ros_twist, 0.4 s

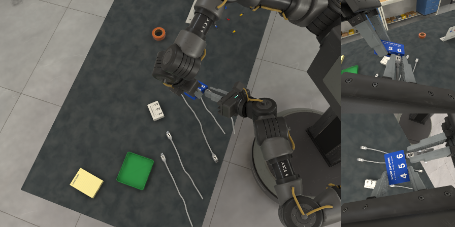R 525 -265 253, -32 9 -94, -41 89 22, 44. L 474 -237 243, 44 -80 -41, -89 -32 -34, 13. Camera 715 186 1343, -8 -35 -93, -90 42 -8

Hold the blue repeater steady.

right_twist: {linear: {x: 0.000, y: 0.000, z: 0.000}, angular: {x: 0.00, y: 0.00, z: 0.00}}
right_gripper: {position: 0.034}
left_twist: {linear: {x: 0.008, y: -0.023, z: -0.008}, angular: {x: -0.06, y: -0.03, z: 0.06}}
left_gripper: {position: 0.000}
